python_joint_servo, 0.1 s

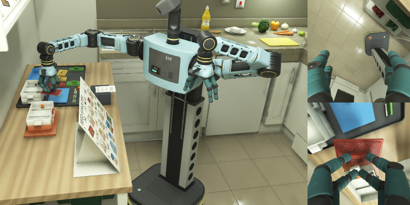R joints 81 80 -79 85 -89 87 66, 472 -491 129, 10 6 -99, -48 88 1, 27, tips 18 -22 131, 19 21 131, -19 7 127, -19 -8 127. L joints 34 110 7 132 -47 107 -51, 261 309 325, 0 0 -100, -8 -100 0, 112, tips 19 66 131, 19 -66 131, -19 -66 131, -19 66 131. Torso joints 704. Base. Camera 1303 895 927, -68 -54 -49, -64 77 4
right.servo_j([1.420, 1.397, -1.374, 1.482, -1.547, 1.515, 1.150])
right.gripper.move(0.027)
right.move_thumb(0.018, -0.022, 0.131)
right.move_index(0.019, 0.021, 0.131)
right.move_middle(-0.019, 0.007, 0.127)
right.move_ring(-0.019, -0.008, 0.127)
left.servo_j([0.591, 1.920, 0.128, 2.309, -0.826, 1.868, -0.884])
left.gripper.move(0.112)
left.move_thumb(0.019, 0.066, 0.131)
left.move_index(0.019, -0.066, 0.131)
left.move_middle(-0.019, -0.066, 0.131)
left.move_ring(-0.019, 0.066, 0.131)
torso.move(0.704)
base.move(0.000, 0.000, 0.000)

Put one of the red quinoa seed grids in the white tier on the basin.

right.servo_j([1.499, 1.108, -1.416, 1.263, -1.569, 1.550, 1.019])
right.gripper.move(0.012)
right.move_thumb(0.018, -0.012, 0.128)
right.move_index(0.019, 0.006, 0.126)
right.move_middle(-0.019, 0.006, 0.126)
right.move_ring(-0.019, -0.007, 0.127)
left.servo_j([0.591, 1.920, 0.129, 2.307, -0.824, 1.870, -0.885])
